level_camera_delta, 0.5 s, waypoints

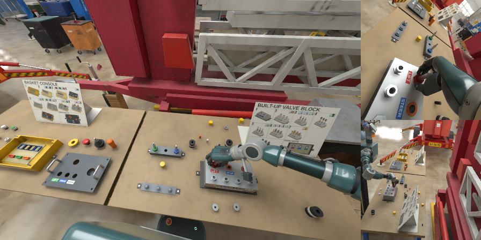R 175 610 231, -1 100 -1, -95 -1 32, 23, tips 15 28 124, 24 66 125, 6 67 125, -10 40 58, -21 40 53. Base. Camera 698, 0 76 66, 100 0 0

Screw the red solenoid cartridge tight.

R500500502500484499503t500499500i500501500m500501500r500499500l500499500 B500500500
